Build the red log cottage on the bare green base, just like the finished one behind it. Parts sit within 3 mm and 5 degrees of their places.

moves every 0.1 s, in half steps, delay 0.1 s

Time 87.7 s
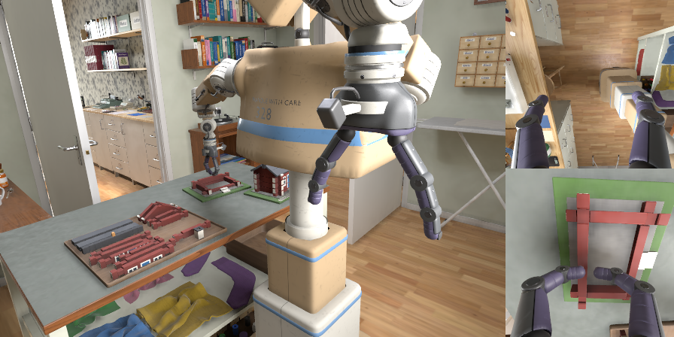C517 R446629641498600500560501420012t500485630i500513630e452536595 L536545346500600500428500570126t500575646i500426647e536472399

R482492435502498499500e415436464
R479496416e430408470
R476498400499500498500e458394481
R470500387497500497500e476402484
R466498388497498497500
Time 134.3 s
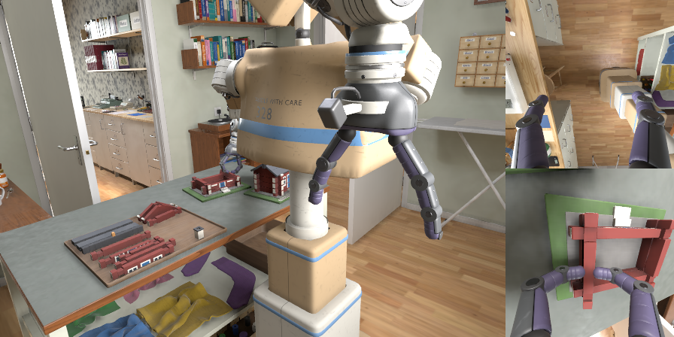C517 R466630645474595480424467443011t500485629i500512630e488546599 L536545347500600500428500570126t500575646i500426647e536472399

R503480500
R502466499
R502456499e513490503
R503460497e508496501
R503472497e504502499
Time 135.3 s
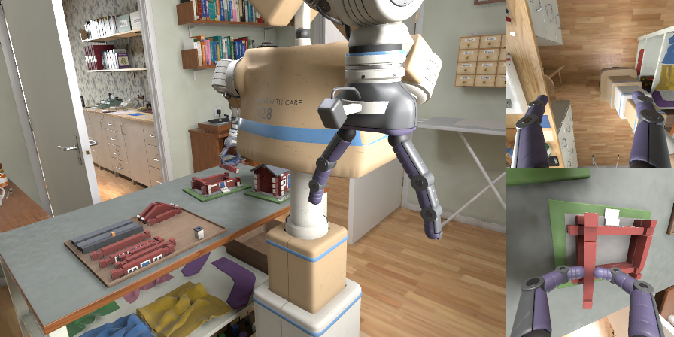C517 R466621645474595480424467443011t500485630i500512630e490544599 L536545347500600500428500570126t500575646i500426647e536472399

B491500500
B479500500
B472501500
B476501500
hold
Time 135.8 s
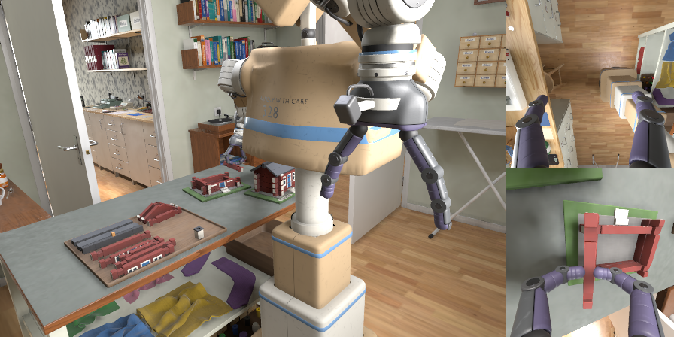C517 R473621651474594480424467443011t500485630i500512630e495544604 L543545353500600500428500570126t500575646i500426647e541472405

hold
hold
hold
hold
hold
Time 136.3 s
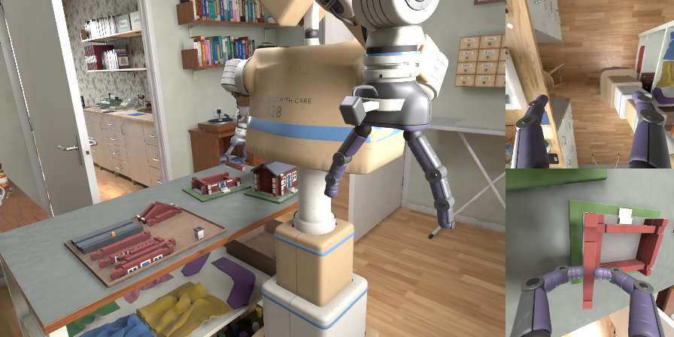C517 R473621652475595480424468443011t500485630i500512630e497544606 L543545353501600500428500570126t500575646i500426647e543472406

hold
hold
hold
R492496499502500499500
R483498501503500495500e487496503
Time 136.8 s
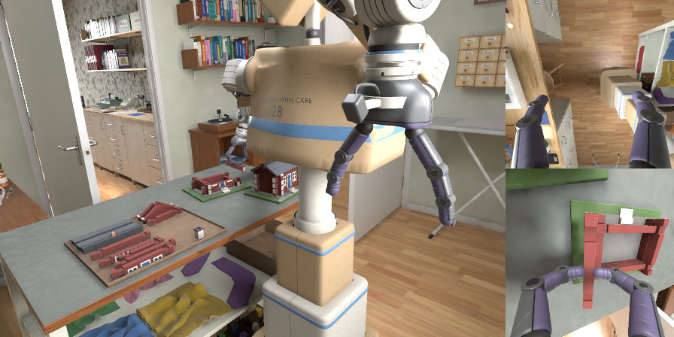C517 R474621652474595480424468443011t500485630i500512630e498544606 L544545354500600500428500570126t500575646i500426647e543472406

R463500502508500491500e475492505
R446500504511500488500e464490507
R434500503511500485500e454490505
R434500503511500485500e449488504
R431498505513500484500e443484504
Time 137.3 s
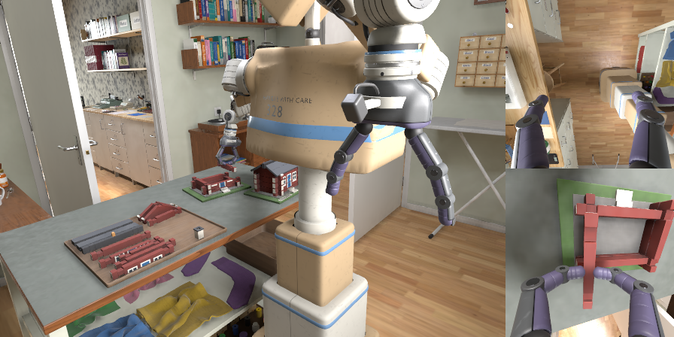C517 R461622653484598487422480441011t500485630i500512630e490543607 L544545354500600500428500570126t500575646i500426647e543472406

R433500504513500484500e436480502
R436500504511500485500e431476498
R440498506512500487500e431478493
R457498505509500489500
R473498502506500492500
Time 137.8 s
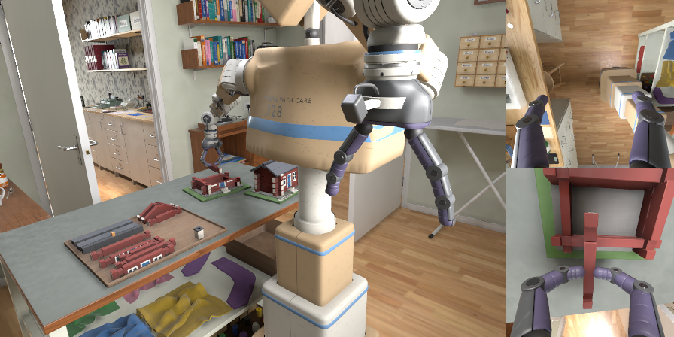C517 R444623655498600498420497440011t500485630i500512630e474538607 L543545354500600500428500570126t500575646i500426647e543472406

R490498501
R500496500
hold
hold
hold
Re490490501
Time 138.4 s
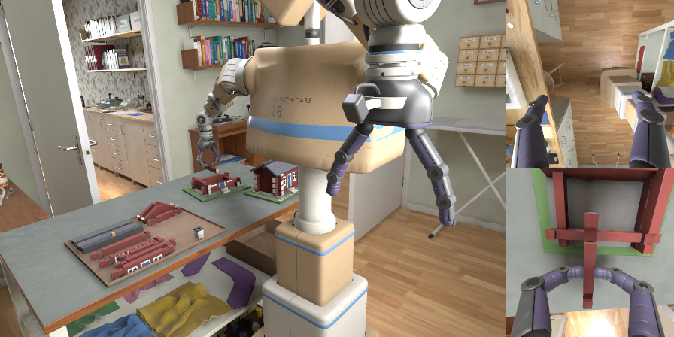C517 R442623656500600500420500440011t500485630i500512630e470537606 L544545354500600500428500570126t500575646i500426647e543472406

Re480478501
Re477474501
hold
hold
hold
